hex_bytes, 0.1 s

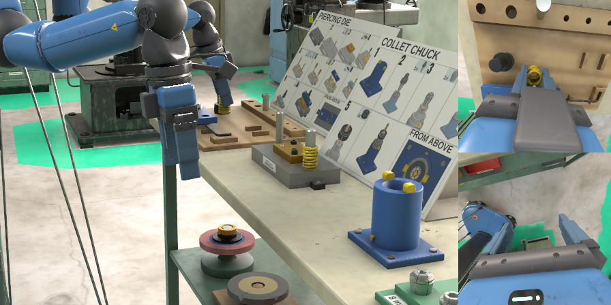R -72 349 1098, 11 99 -6, 30 -9 -95, 94. L -10 435 1912, 28 96 7, 23 0 -97, 29. Base. Camera 489, 0 29 96, 100 0 0

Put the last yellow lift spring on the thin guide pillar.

8008008008008008000008478E07827EA801854FFF800800800
